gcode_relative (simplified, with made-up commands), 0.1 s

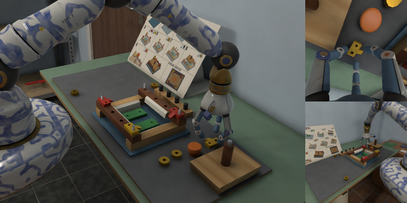R 586 -203 43, 0 -1 -100, 1 100 -1, 46, tips 0 -31 147, 27 16 147, -27 15 147. Base. Camera 1 -744 609, 48 71 -51, 84 -54 3

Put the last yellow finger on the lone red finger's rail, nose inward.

G91 G1 X-0.6 Y-0.3 Z-5.5 A0.0 B0.0 C0.0 S46.7
